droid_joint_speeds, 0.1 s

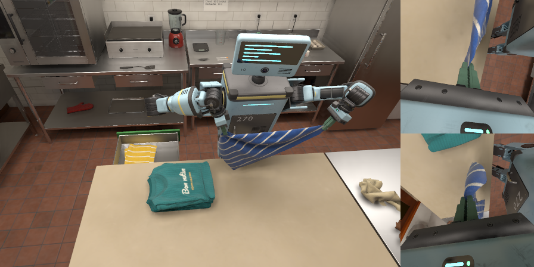R joints 127 67 -77 131 126 -90 -18, 294 -218 1216, 1 34 -94, -100 1 -1, 4. L joints 149 83 -104 125 -49 92 -41, 298 304 1211, 0 -43 -90, -100 1 0, 2. Torso joints 490. Base. Camera 1169 -465 2004, -74 11 -67, 12 99 3

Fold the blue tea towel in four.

[-0.27, 0.00, -0.19, -0.03, -0.35, 0.20, -0.19, 0.98, -0.25, -0.05, -0.20, -0.05, -0.26, -0.28, -0.21, 0.97, 0.002, 0.000, 0.000, 0.00]
